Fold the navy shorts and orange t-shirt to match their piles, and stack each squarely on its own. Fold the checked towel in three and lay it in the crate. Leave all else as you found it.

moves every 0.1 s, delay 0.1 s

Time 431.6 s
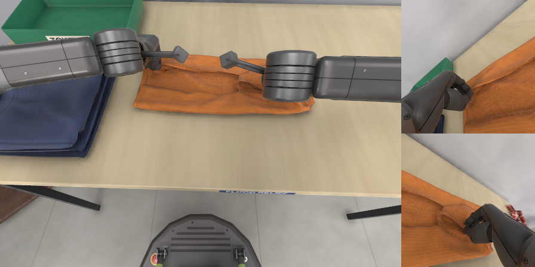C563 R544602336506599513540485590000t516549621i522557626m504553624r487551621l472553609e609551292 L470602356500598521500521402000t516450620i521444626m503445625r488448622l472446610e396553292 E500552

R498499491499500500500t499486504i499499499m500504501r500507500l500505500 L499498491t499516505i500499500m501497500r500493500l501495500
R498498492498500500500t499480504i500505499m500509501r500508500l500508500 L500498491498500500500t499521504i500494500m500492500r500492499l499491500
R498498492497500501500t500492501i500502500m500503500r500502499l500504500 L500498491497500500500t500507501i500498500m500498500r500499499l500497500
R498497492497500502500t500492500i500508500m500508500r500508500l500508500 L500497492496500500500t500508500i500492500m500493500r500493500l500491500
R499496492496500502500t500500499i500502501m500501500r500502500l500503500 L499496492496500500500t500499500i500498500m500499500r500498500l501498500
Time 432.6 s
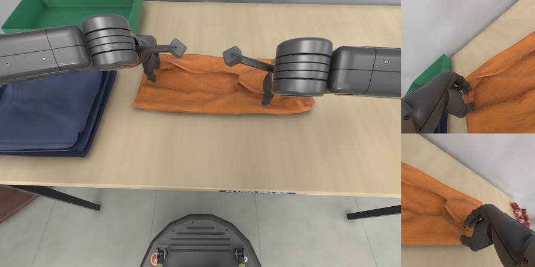C563 R543599330502600504536496593028t515526624i521569626m504568625r487569622l472571609e610550291 L469599350500599512500512401028t515475625i521431625m504431625r487431622l472428610e395551291 E500552

R500490499t500498500i500501500m500501500r500501500l500502500 L500490499499500500500t500502500i500499500m500499500r500499500l500499500
R500490499499498501500t500497500i500503500m500503500r500503500l500503500 L500491499499500500500t500503500i500497500m500497500r500497500l500497500
R500490499499497501500 L499490499499500500500l500499500e501492500
R500490499498497500500 L499490499499500500500l500499500
R500491499i500501500 L500490499499500500500
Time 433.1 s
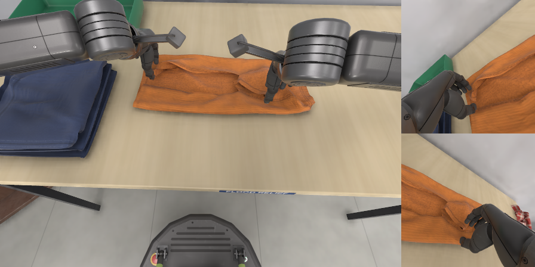C563 R542594330500600501532499595035t515522624i521572626m504572625r487572622l472574609e612548289 L469594350500600510500510400035t514478625i521428625m504428625r487428622l472426609e395549291 E500552

R500494499499499500500
R500497499
hold
hold
R507494502500499500500 L496494499499500500500
R516489506500497500500t500499500i500501500m500501500r500501500l500501500 L493488499t501501500i500499500m500499500r500499500l500499500
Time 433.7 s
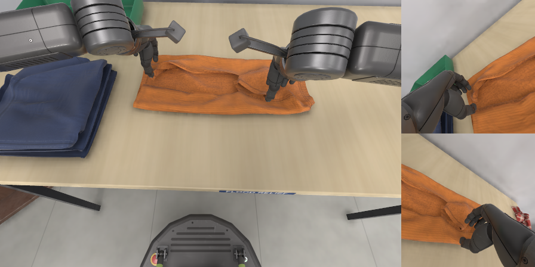C563 R543593330500600500531500595036t515522624i521572626m504572625r487572622l472574609e612547289 L469593350500600509500509400035t514478625i521428625m504428625r487427622l472425609e395547291 E500552

R525482510501494500500 L489481499499499500500
R532478513500492500500r500501500l500502500e524492473 L486477499498499500500t500502500i500499500r500499500
R535475515500492500500t500499500e524491471 L484475499497499500500
R535476514500492500500i500501500m500501500r500501500 L484476499497499500500i500499500m500499500r500499500l500499500
R535475515501492500500 L484475500497499500500
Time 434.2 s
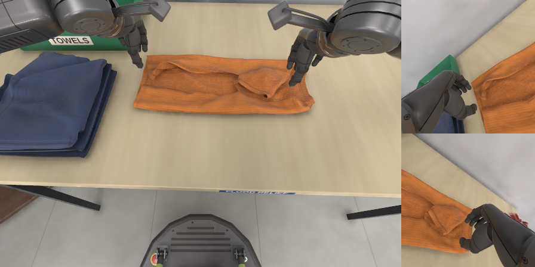C563 R556584336500600500521500598037t515521624i521573626m504573625r487573622l472576609e622544278 L463584350500600505501505400037t515479625i521427625m504427625r487426622l472424609e392543288 E500552

R534477514500492500500t500499500 L485476500497499500500t500501500r500499500
R531478513500492500500 L486477499498499500500
R527481511500493500500 L487480499498499500500
R521485508501495500500 L490485499e498491496
R515489505501497500500 L493490499
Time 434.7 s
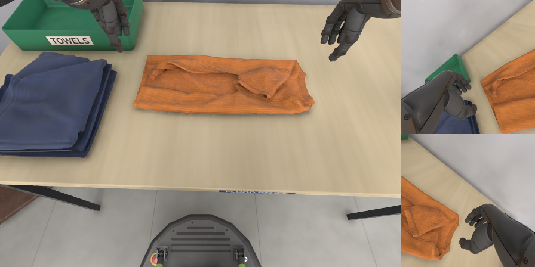C563 R572573344500600500506500600039t514520624i521574626m504574625r487574622l472576609e629543268 L456572350500600501503501400039t515480625i521426625m504426625r487425622l472424609e389539285 E500552

R507494502 L496494499
hold
hold
R499499499
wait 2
L500499499
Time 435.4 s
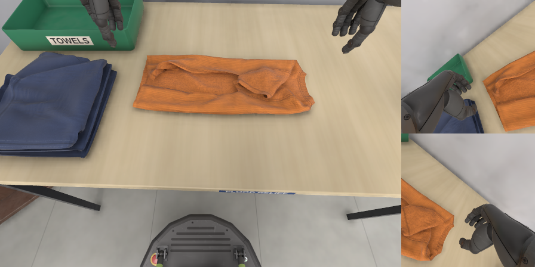C563 R577570345500600500504500600039t514520624i521574626m504574625r487574622l472576609e630543266 L454569350500600500503500400039t515480625i521426625m504426625r487425622l472424609e388537284 E500552

R498498499
hold
hold
hold
L503500505501500500500
L507501512502500500500
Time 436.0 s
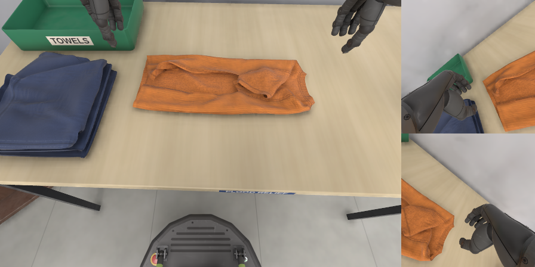C563 R576570345500600500504500600039t514520624i521574626m504574625r487574622l472576609e630543266 L454570350500600500503500400039t515480625i521426625m504426625r487425622l472424609e388537284 E500552

L512503520504501500500
L515505525505501500500
L517507527506501500500
L517509526507502500500
L517512525507502500500
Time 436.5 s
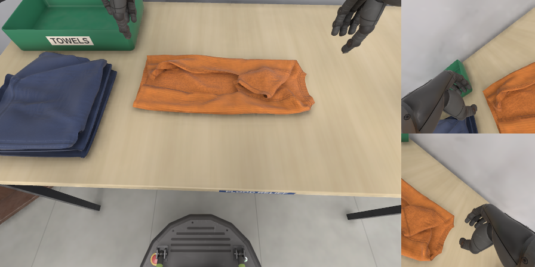C563 R576570345500600500504500600039t514520624i521574626m504574625r487574622l472576609e629543266 L461572361500600507502507400039t515481625i521426625m504426625r487425622l472424609e395538290 E500552

L516514524508502500500t500499500e515507512
L517518521508502500500
L517520519508502499500m500501500r500501500l500501500
L517523516509502499500
L516525512509502500500
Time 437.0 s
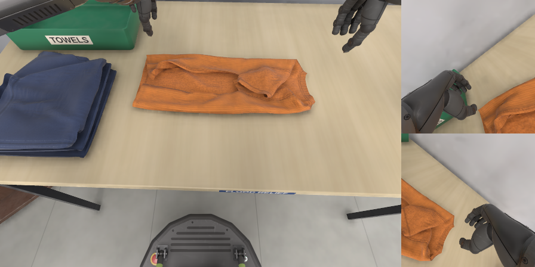C563 R576569345500600500504500600039t514520624i521574626m504574625r487574622l472576609e629542266 L470580374500598520498520402039t515480625i521426625m504426625r487425622l472424609e402543296 E500552

L514527508
L512529505
L510529503e511514505
L507525501e508511503
L504518497e503509501
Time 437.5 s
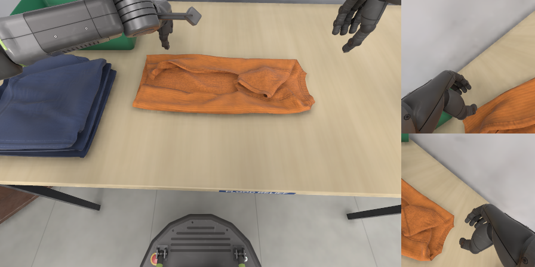C563 R576570345500600500504500600039t514520624i521574626m504574625r487574622l472576609e629542266 L477595379500596527496527404038t515480625i521426625m504427625r487426622l472424609e408552300 E500552

L501512494e500507500
L499505496
hold
hold
hold
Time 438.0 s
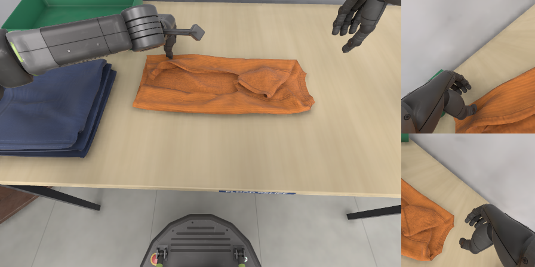C563 R576570345500600500504500600039t514520624i521574626m504574625r487574622l472576609e629542266 L478601378501596527496527404038t515480625i521426625m504427625r487426622l472424609e409555300 E500552

hold
hold
L498498499
hold
hold
L499499499
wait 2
L499499497
L499499495
L499499492
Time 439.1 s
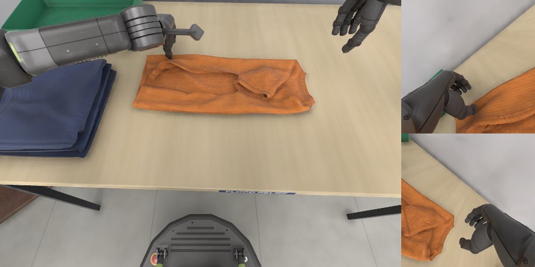C563 R576570345500600500504500600039t514520624i521574626m504574625r487574622l472576609e629542266 L478601377501596527496527404038t515480625i521426625m504427625r487426622l472424609e408555300 E500552

L499499490
L499499489
L499499489
L498499489
L499499489
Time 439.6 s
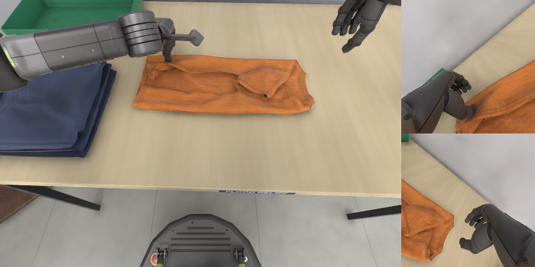C563 R576570345500600500504500600039t514520624i521574626m504574625r487574622l472576609e629542266 L478601373501596527496527404038t515480625i521426625m504427625r487426622l472424609e406555299 E500552

L499500489
L499500488
L499499489
L499499489
L499499489e497497498
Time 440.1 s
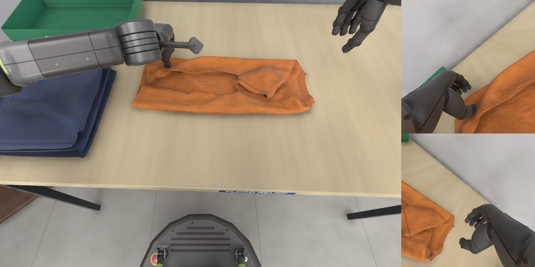C563 R576570345500600500504500600039t514520624i521574626m504574625r487574622l472576609e629542266 L478601367501596527496527404038t515480625i521426625m504427625r487426622l472424609e403556297 E500552

L499499489
L500498489
L499499489
R499499499 L499495491
L499493492
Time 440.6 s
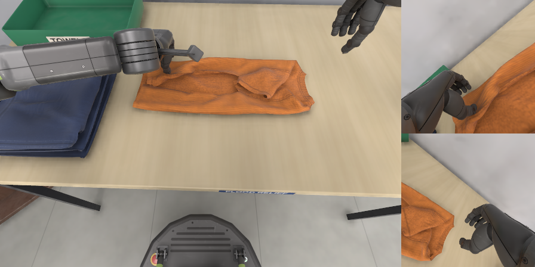C563 R576570345500600500504500600039t514520624i521574626m504574625r487574622l472576609e629543266 L478602362501596527496527404038t515479625i521426625m504427625r487426622l472424609e402555296 E500552

L499490494
L498490496
L498489497
L499489498
L498488499
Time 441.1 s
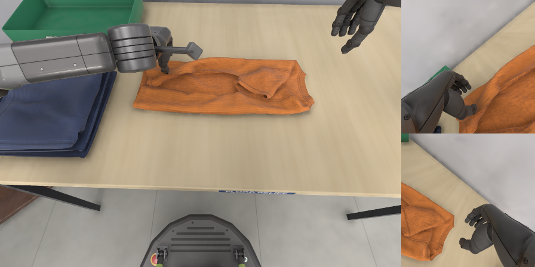C563 R576570345500600500504500600039t514520624i521574626m504574625r487574622l472576609e629543266 L477597360501596527496527404038t515479625i521426625m504427625r487426622l472424609e401554296 E500552

L497489499
L496489499
L496489498e498492499
L496490499
L497491499
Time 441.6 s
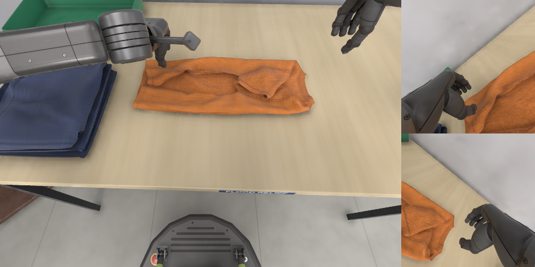C563 R576570345500600500504500600039t514520624i521574626m504574625r487574622l472576609e629543266 L476592360501596527496527404038t515479625i521426625m504427625r487426622l472424609e400551295 E500552

L498493499
L498495499
hold
hold
hold
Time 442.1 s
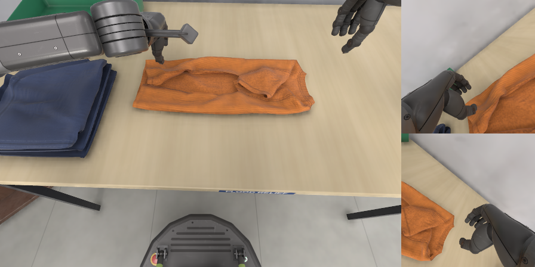C563 R576570345500600500504500600039t514520624i521574626m504574625r487574622l472576609e629543266 L475589359501596527496527404038t515479625i521426625m504427625r487426622l472424609e399549295 E500552

L494493497498499500500
L488487494496499500500
L482480491493498500500
L477475488491498500500
L474472488490498500500
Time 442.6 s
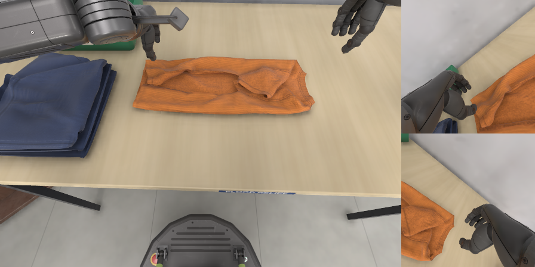C563 R576570345500600500504500600039t514520624i521574626m504574625r487574622l472576609e629543266 L470584357500598520499520402038t515479625i521426625m504427625r487426622l472424609e396546292 E500552

L474473488489497500500
L477476489490497500500e491483490
L480479490491498500500
L484484492493499500500
L490488494496499500500
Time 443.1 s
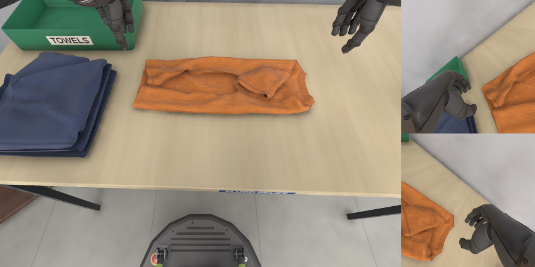C563 R576570345500600500504500600039t514520624i521574626m504574625r487574622l472576609e630543266 L458572350500600503502503400038t515479625i521426625m504427625r487426622l472424609e390538287 E500552

L494493497498499500500
hold
L499499499
hold
hold
B499497505
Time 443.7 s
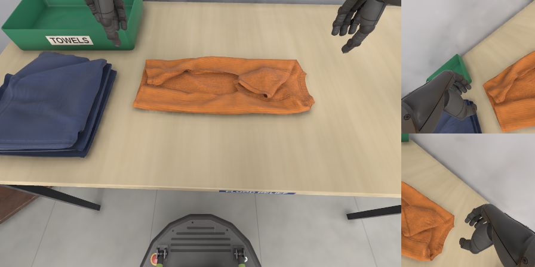C563 R576570345500600500504500600039t514520624i521574626m504574625r487574622l472576609e630542266 L456569349500600500503500400038t515479625i521426625m504427625r487426622l472424609e389537285 E500552

B497491514
B496483525
B494476535
B493469545
B492464553
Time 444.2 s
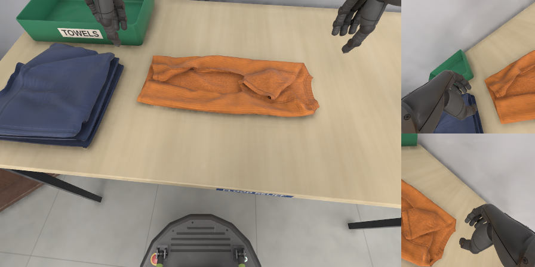C563 R576570345500600500504500600039t514520624i521574626m504574625r487574622l472576609e629542264 L457569349500600500503500400038t515479625i521426625m504427625r487426622l472424609e390537287 E500552

B491459561
B490455567
B490451572
B490448577
B489445582
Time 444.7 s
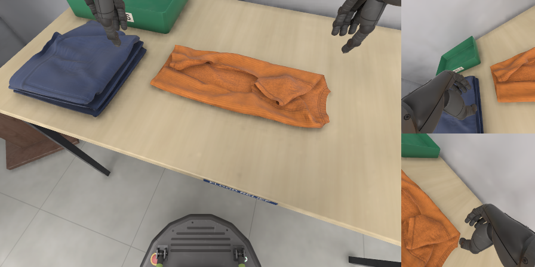C563 R576570345500600500504500600039t514520624i521574626m504574625r487574622l472576609e629543264 L456569350500600500503500400038t515479625i521426625m504427625r487426622l472424609e389537290 E500552

B489444583
B489444582
B489444582
B489446580
B490448576
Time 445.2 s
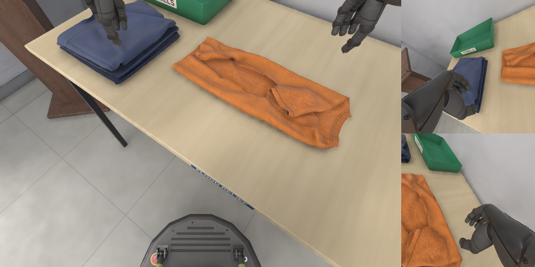C563 R576570345500600500504500600039t514520624i521574626m504574625r487574622l472576609e628543264 L456569350500600500503500400038t515479625i521426625m504427625r487426622l472424609e389537290 E500552

B490452572
B491455567
B492461558
B493467549
B493473541
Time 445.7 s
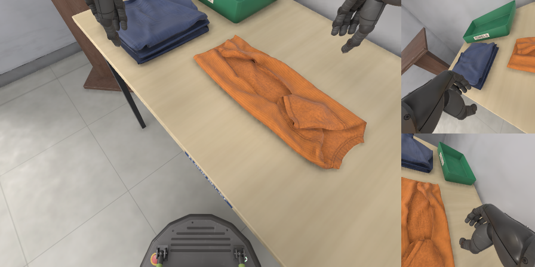C563 R576570345500600500504500600039t514520624i521574626m504574625r487574622l472576609e629543267 L456569350500600500503500400038t515479625i521426625m504427625r487426622l472424609e389537286 E500552

B494479532
B496486521
B498493511
hold
hold
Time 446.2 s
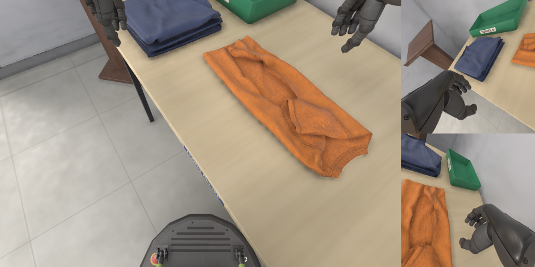C563 R576570345500600500504500600039t514520624i521574626m504574625r487574622l472576609e629542267 L456569350500600500503500400038t515479625i521426625m504427625r487426622l472424609e389537285 E500552

hold
hold
hold
E492495
E477485
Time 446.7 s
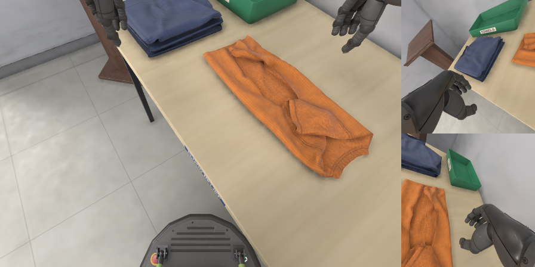C563 R576570345500600500504500600039t514520624i521574626m504574625r487574622l472576609e629543266 L456569349500600500503500400038t515479625i521426625m504427625r487426622l472424609e389537285 E500552

E463476
E465476
L499499499
hold
hold
